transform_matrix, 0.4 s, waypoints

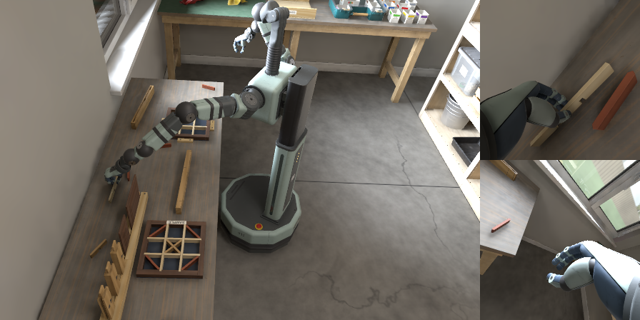R 424 -367 207, 0 0 -100, 100 0 0, 16, tips 13 25 104, 20 53 105, 5 54 105, -8 34 55. L 445 711 21, 1 0 -100, -87 -49 -1, 4, tips 13 -31 104, 20 -47 105, 5 -48 105, -8 -34 50. Base. Camera -519 1458 1277, 31 -65 -69, -87 -49 7
right matrix: 0.000 1.000 -0.002 0.424 1.000 0.000 -0.001 -0.367 -0.001 -0.002 -1.000 0.207; gripper: 0.016; thumb: 0.013 0.025 0.104; index: 0.020 0.053 0.105; middle: 0.005 0.054 0.105; ring: -0.008 0.034 0.055
left matrix: 0.495 -0.869 0.013 0.445 -0.869 -0.495 -0.001 0.711 0.007 -0.011 -1.000 0.021; gripper: 0.004; thumb: 0.013 -0.031 0.104; index: 0.020 -0.047 0.105; middle: 0.005 -0.048 0.105; ring: -0.008 -0.034 0.050
base: 0.000 0.000 0.000

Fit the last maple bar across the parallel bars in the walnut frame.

right matrix: 0.000 1.000 -0.001 0.424 1.000 0.000 0.000 -0.367 0.000 -0.001 -1.000 0.207; middle: 0.005 0.053 0.105; ring: -0.009 0.033 0.055
left matrix: 0.434 -0.901 0.012 0.445 -0.901 -0.434 -0.003 0.705 0.008 -0.010 -1.000 0.065; gripper: 0.000; thumb: 0.014 -0.042 0.100; index: 0.019 -0.042 0.103; middle: 0.005 -0.043 0.102; ring: -0.008 -0.035 0.049
